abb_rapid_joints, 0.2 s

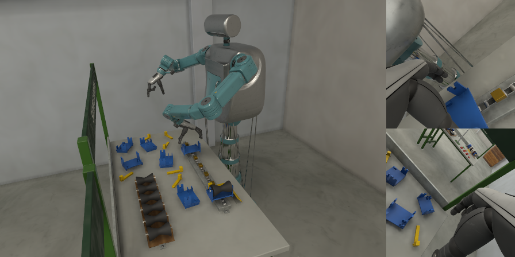R joints 54 55 -50 131 46 -91 55, 426 -230 332, 0 -4 -100, 100 7 0, 62, tips 15 -8 124, 15 95 126, 6 44 74. L joints 60 24 -87 85 96 -93 -115, 314 117 126, 0 0 -100, 100 8 0, 96, tips 15 22 118, 21 -115 119, 5 -115 120. Torso joints 494. Base. Camera 740 1469 849, -29 -86 -42, -94 34 -5
T_ROB_R: MoveAbsJ [53.9,55.3,-50.1,130.9,45.8,-91.2,55.5], vmax, fine, tool0;
T_ROB_R: g_MoveTo 62.1;
T_ROB_R: Set_thumb [15.3,-7.7,124.4];
T_ROB_R: Set_index [15.4,95.2,125.7];
T_ROB_R: Set_middle [5.9,43.7,74.1];
T_ROB_L: MoveAbsJ [59.9,24.3,-87.4,84.8,95.6,-92.8,-115.4], vmax, fine, tool0;
T_ROB_L: g_MoveTo 96.0;
T_ROB_L: Set_thumb [15.4,21.5,118.0];
T_ROB_L: Set_index [21.1,-115.0,118.7];
T_ROB_L: Set_middle [4.5,-115.0,120.0];
Set_torso [493.9];
Set_base [0.0,0.0,0.0];

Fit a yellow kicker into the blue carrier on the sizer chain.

T_ROB_R: MoveAbsJ [50.0,56.5,-52.7,127.7,41.5,-83.4,50.0], vmax, fine, tool0;
T_ROB_R: g_MoveTo 47.7;
T_ROB_R: Set_thumb [15.3,3.4,124.8];
T_ROB_R: Set_index [15.4,84.3,125.6];
T_ROB_R: Set_middle [5.9,43.7,74.0];
T_ROB_L: MoveAbsJ [60.3,30.4,-84.1,86.0,99.4,-90.0,-109.4], vmax, fine, tool0;
T_ROB_L: Set_thumb [15.7,21.6,117.9];
T_ROB_L: Set_index [21.1,-114.9,118.8];
Set_torso [492.9];
